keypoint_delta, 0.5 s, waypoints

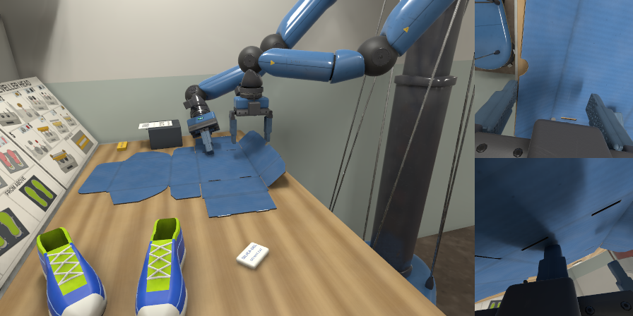R -98 289 842, 24 67 -70, 96 -27 8, 0. L 32 247 817, -3 100 -1, -98 -3 -20, 94. Base. Camera 322, -1 35 93, 100 3 0

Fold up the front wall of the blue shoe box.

R502510498503501502503500502 L482498530555496448477490434
